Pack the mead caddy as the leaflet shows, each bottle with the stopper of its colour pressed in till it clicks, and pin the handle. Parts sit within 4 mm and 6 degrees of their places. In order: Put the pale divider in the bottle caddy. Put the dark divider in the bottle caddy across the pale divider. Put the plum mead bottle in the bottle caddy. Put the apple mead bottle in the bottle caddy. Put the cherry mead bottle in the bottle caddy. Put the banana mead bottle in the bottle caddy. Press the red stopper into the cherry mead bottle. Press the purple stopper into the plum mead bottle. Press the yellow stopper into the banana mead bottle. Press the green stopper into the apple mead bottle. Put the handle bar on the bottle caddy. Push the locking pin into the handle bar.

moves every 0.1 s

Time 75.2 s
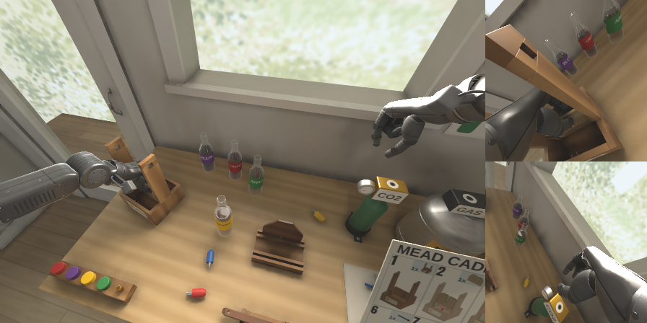C546 R577574333500600500474500597011t515529624i515565626m506544574r490540566l478539560e636551256 L424640355500600504452504413001t515462624i525447626m506446625r490457556l478459551e374570268 E495546

hold
hold
hold
Lt500495498i499502499m500502499
Lt500501500i500501500m500501500
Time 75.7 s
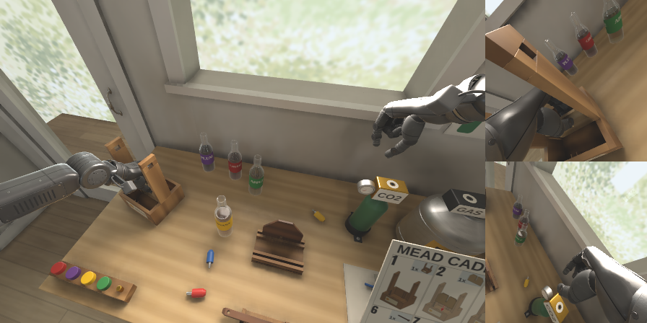C546 R577574333500600500474500597011t515529624i515565626m506544574r490540566l478539560e636551256 L425640355500600504452504413002t515463624i525447626m506446625r490457556l478459551e374570268 E495546

Li500499500m500499500
Lt500501500i500498500m500498500
Lt500501500i500497500m500497500
Lt500503500i500497500m500497500
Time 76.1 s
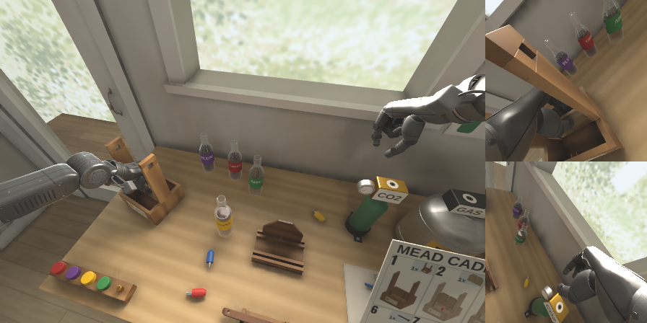C546 R577574333500600500474500597011t515529624i515565626m506544574r490540566l478539560e636551256 L425640355500600504452504413006t515465625i525444626m506443625r490457556l478459551e374570268 E495546

Lt500505500i500493500m500495500r500502504l500501503
Lt500503500r500501503
Li499496500m500497500r500502506l501502506
Lr500500504l501501504
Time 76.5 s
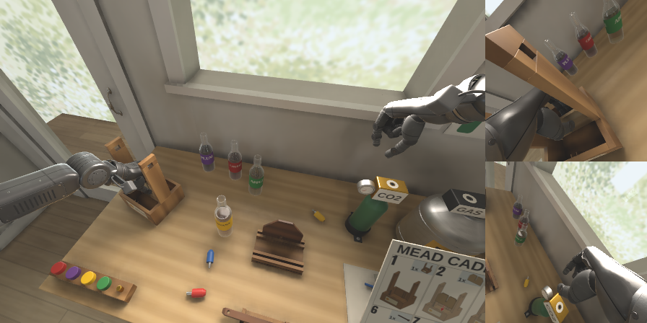C546 R577574333500600500474500597011t515529624i515565626m506544574r490540566l478539560e636551256 L425640355500600504452504413015t515468625i524438626m506439625r490459561l478461556e374570268 E495546

L499492500t500502500i499499500m500498500r500501503l500500503
L500480500r500500502l500500502
L505468507500500499500t500504500i500496500m500496500r500500502
L513461518500499498500m500496500r500500502l501500502
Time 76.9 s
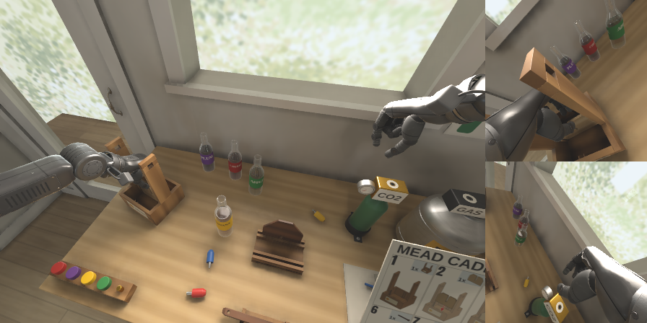C546 R577574333500600500474500597011t515529624i515565626m506544574r490540566l478539560e636551256 L425633355501600504452504412019t515471625i524437626m506436625r490459564l478461558e373568268 E495546

L521459528499499497500r500500502
L524459533498499497500m500499500
L527460533498499497500e521487533
L531462529499498497500
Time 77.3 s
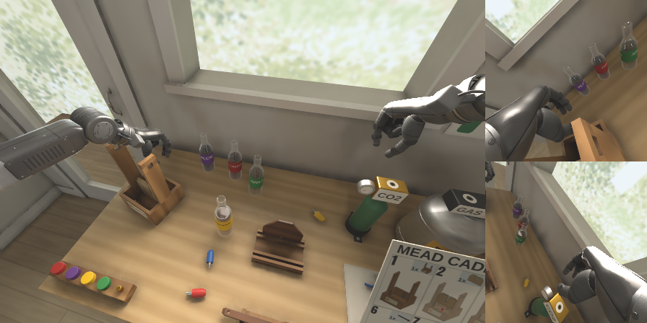C546 R577574332500600500474500597011t515529624i515565626m506544574r490540566l478539560e636551256 L436615369505600502454504412024t515472624i524434626m506434625r490459565l479460559e380564279 E495546

L537465523498497496500
L544470514497497494500
L548478504497497493500
L551486495497497493500e517495516
